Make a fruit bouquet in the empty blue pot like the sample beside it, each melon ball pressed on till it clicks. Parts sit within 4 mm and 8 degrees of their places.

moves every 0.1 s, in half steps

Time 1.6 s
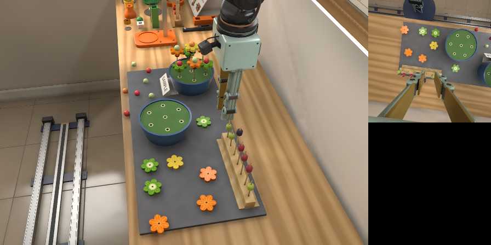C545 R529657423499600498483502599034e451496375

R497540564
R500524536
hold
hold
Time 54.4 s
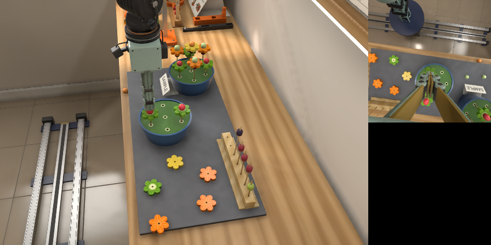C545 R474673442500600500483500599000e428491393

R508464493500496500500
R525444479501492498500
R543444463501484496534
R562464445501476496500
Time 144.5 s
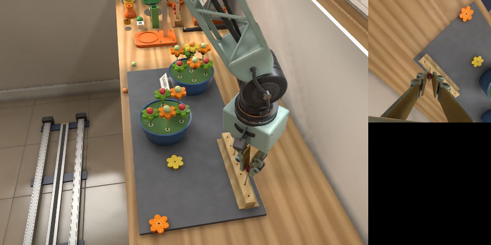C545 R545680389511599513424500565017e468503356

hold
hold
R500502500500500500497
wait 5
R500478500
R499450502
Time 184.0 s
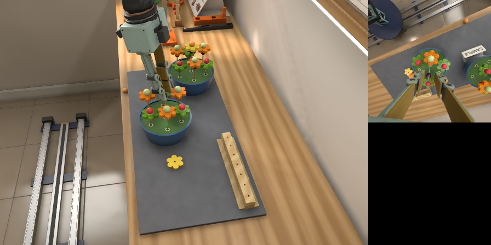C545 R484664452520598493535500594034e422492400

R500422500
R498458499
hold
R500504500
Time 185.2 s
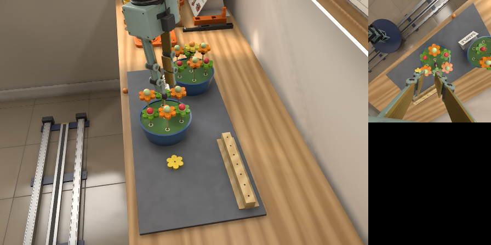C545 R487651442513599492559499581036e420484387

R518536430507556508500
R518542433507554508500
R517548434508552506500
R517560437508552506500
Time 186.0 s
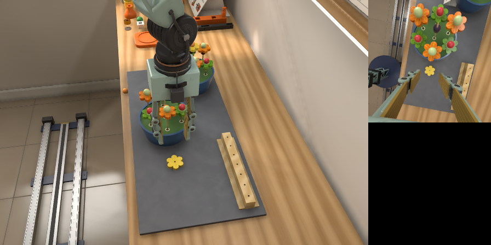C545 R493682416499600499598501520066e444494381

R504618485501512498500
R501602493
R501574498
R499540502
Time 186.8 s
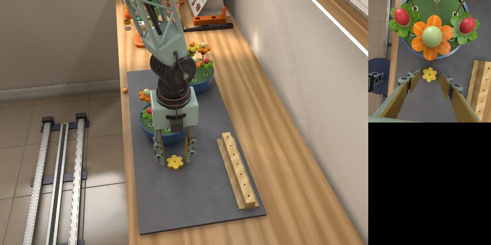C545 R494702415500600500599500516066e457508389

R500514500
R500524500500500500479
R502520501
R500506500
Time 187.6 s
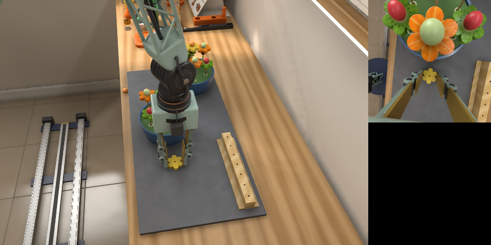C545 R494706415500600500599500516046e459511390

hold
hold
R500480500
R500452500
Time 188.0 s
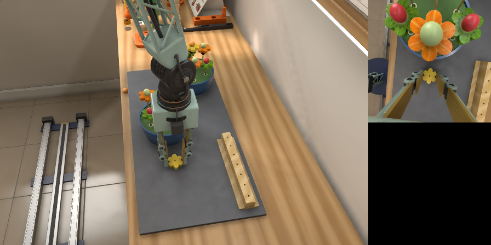C545 R494703415500600500599500516045e458510390

R498414499
R500388500
R500372500
R500368503499498502500
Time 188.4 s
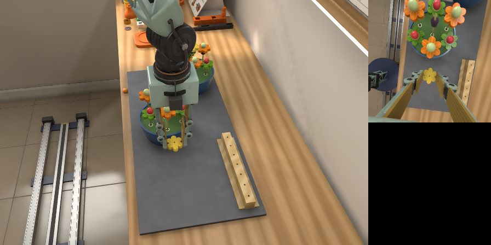C545 R494679415501600500599499516045e446495381

R498372512499490502500
R494378523499480502500
R489400545499462502500
R484428567499444502500
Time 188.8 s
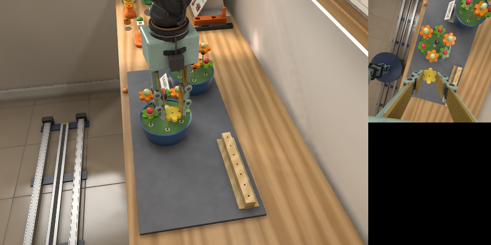C545 R493656420501600501595499532045e430482373

R481466587499430502500
R479496596499420502500
R478516598500418503500
R479520593502422501500
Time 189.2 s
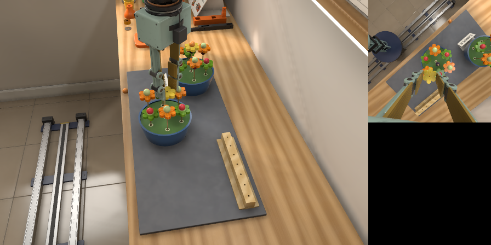C545 R488654441500600499558501581045e427485383

R482516573502438501500
R487512551503458500500
R494506523504480501500
R498502509504494501500
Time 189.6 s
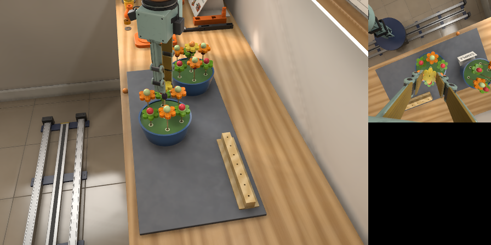C545 R485656450500600499535501594045e427488390

hold
hold
R500506500
R500512500
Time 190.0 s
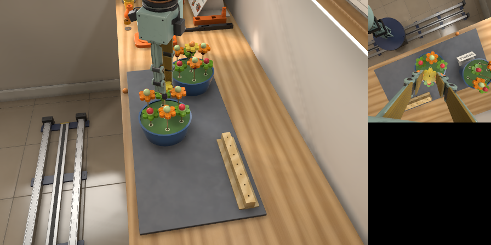C545 R486657450500600500535500594045e427489390

R500518500
R500522500
R500526500
R500526500
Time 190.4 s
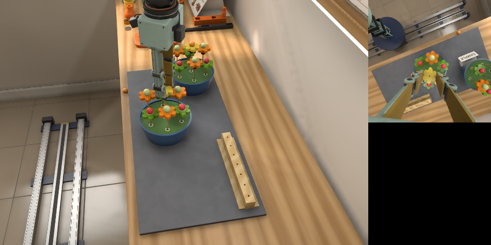C545 R486662451500600500535500594045e429491392

R500516500
hold
hold
hold
R500500500500500500517
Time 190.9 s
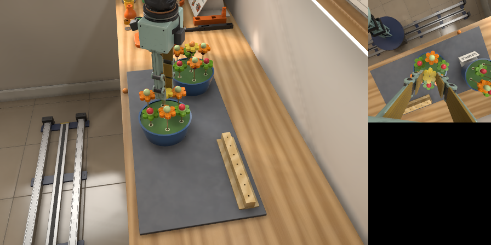C545 R486663450500600500535500594045e430491393

hold
hold
hold
R500496500
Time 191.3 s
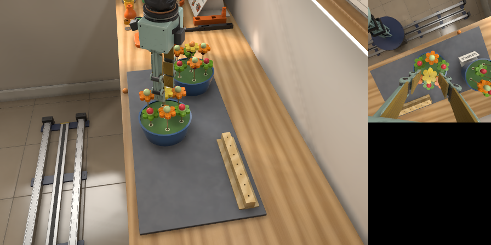C545 R486663450500600500535500594062e430491393

R500472500
R500452500
R498462499
R500488500
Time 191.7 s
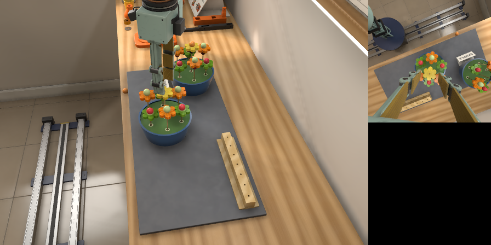C545 R485656450500600501535499594062e427488390

hold
hold
R496484505500498500500
R490472512500496500500
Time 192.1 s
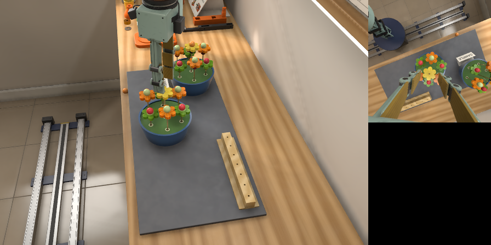C545 R485655451500600500534500594062e426488389

R472478534500492500500
R455502556500486500473
R439526576500480500500
R429536584500476500500
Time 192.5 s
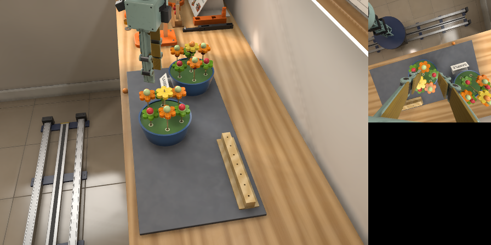C545 R475655464500600500523500597053e421489395

R428544589500476500500
R427544588502476501500
R428546589502476501500
R430550587502476501500
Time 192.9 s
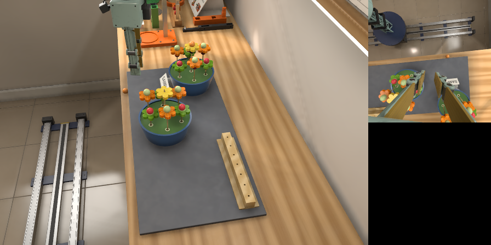C545 R459665483501600498505502600035e416496411

R431558586504478501500
R434566578504478501500
R442580572504480501500
R449594564503482503500
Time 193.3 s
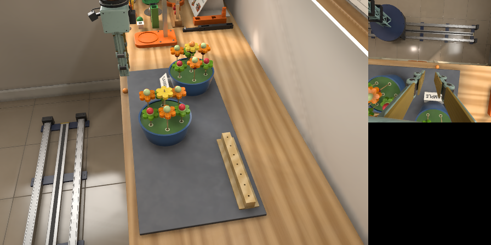C545 R446680499501600498489502599035e411507426

R460606550506488502500
R471608536506492502500
R485590519504494501500
R497564507
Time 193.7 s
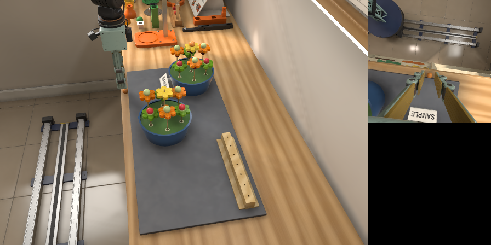C545 R440701506500600498483502599035e411522440

R500530500
hold
R500500500
hold
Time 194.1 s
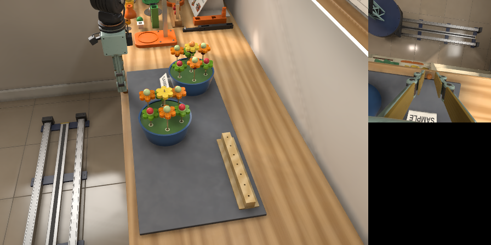C545 R440703506500600500483500599035e412524442

R500504500
R500520500
R502536501
R502530501
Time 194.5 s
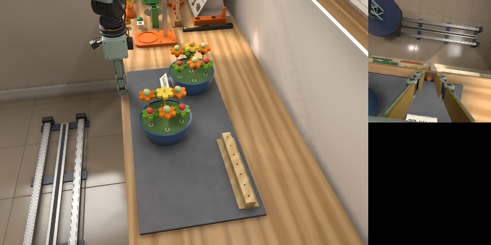C545 R440708506500600499483501599035e413526443

hold
hold
R500500500500500500484
hold
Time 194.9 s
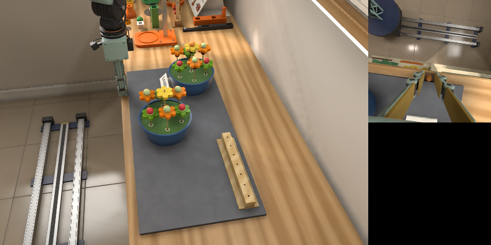C545 R440708506500600500483500599035e413527444

hold
hold
hold
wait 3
R496500499
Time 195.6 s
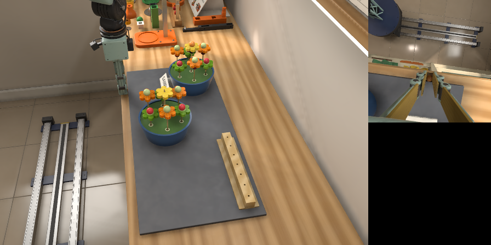C545 R440708506500600500483500599020e413527444

R493500499500500500510
R494500498
hold
hold
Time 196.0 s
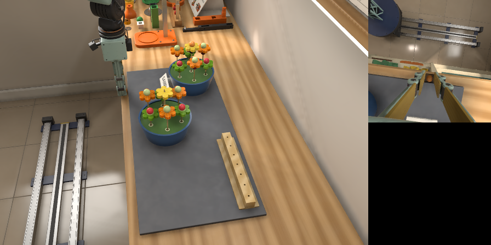C545 R439708506500600500483500599030e413527444

hold
hold
R500500500500500500489
hold
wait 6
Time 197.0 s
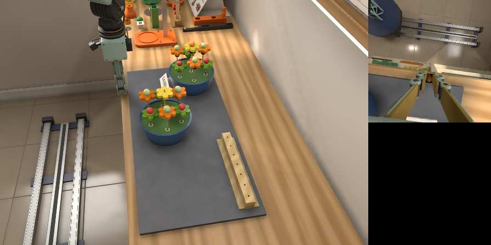C545 R439708506500600500483500599020e413527444

R501480498
R504454495
R514420483
R525400469
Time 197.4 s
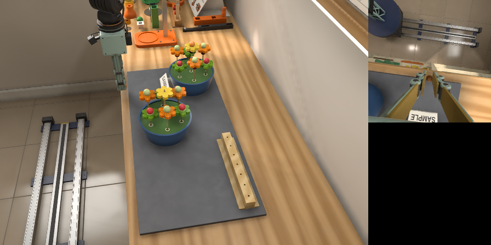C545 R441699504500600500483500599020e412520439

R540396450
R550402438
R559416427
R564424418
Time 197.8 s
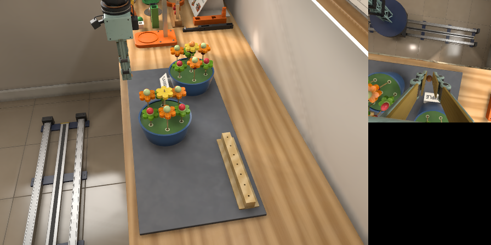C545 R450678492500600501483499599020e414504422

R569432414
R570434413497500500500
R569436412
R569436412
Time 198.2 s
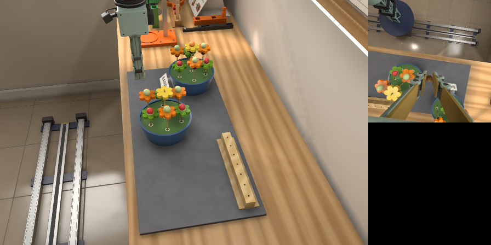C545 R463665476500600502483498599020e419493405

R570436413
R569440414
R561462424
R550486438
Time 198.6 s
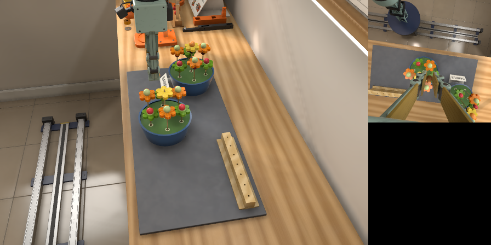C545 R479651455500600502483498599020e422486390

R533516462
R515530481
R505526494
hold
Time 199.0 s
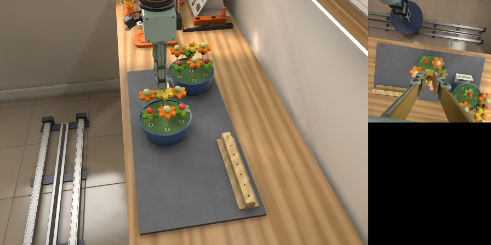C545 R483656450499600501483499599020e426487389

hold
hold
R500508500
R500514500
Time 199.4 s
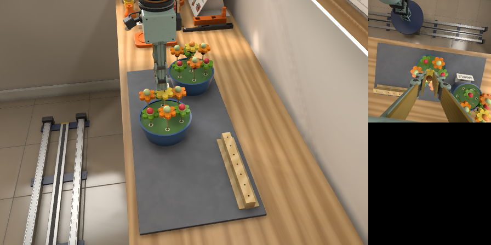C545 R483656450500600500483500599020e426488390

R502518501
R500514500
R500512500
R500510500
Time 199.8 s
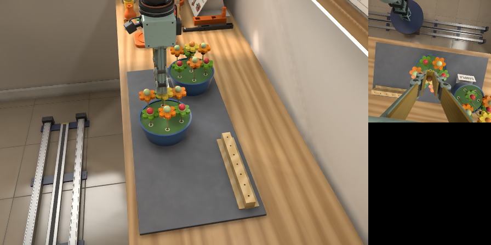C545 R483659450500600500483500599020e427489391

hold
R500502500
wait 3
R500502500500500500509
hold
hold
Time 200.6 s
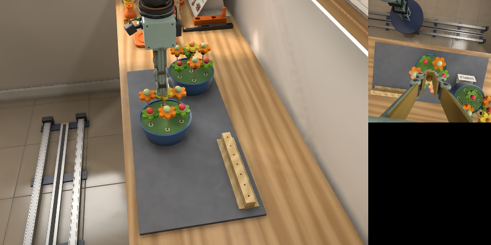C545 R483660450500600500483500599020e428489391

hold
hold
hold
R503496500
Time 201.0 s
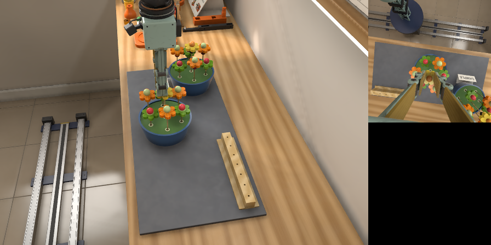C545 R483660450500600500483500599029e428490392

R509482502
R514468501
R512474502
hold
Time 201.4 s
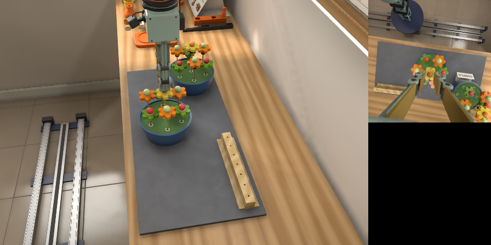C545 R485655450500600500483500599029e427488390

hold
hold
R500500500500500500470
hold
hold
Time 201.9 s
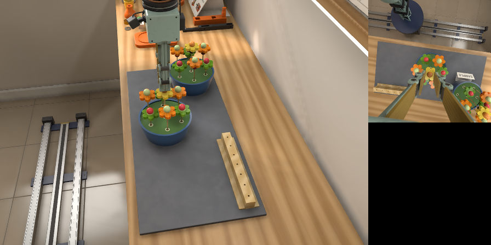C545 R485656450500600500483500599029e427488390

hold
hold
hold
hold
